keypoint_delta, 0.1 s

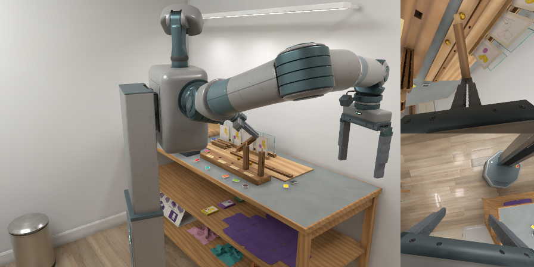R 448 375 887, 0 100 0, -31 0 95, 128. L 308 582 1825, 73 67 13, 13 -33 94, 7. Base. Camera 774, -1 30 96, 100 2 0

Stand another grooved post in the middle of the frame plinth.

R500500500 L473499486518468514527463525 B500500500
